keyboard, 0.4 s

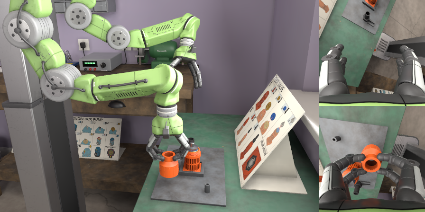R 14 467 798, 1 100 0, -100 1 5, 23, tips 18 -20 130, 18 19 130, -18 17 130, -18 -18 130. L 84 328 1181, -16 88 -44, -94 -27 -21, 126, tips 18 74 147, 18 -74 147, -18 -74 147, -18 74 147. Base. Camera 564, -1 34 94, 100 3 0

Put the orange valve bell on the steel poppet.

R> d11 r53 w11 q42 x15 thumb 0 3 -1 index 0 -3 -2 middle 0 -4 -1 ring 0 4 -2
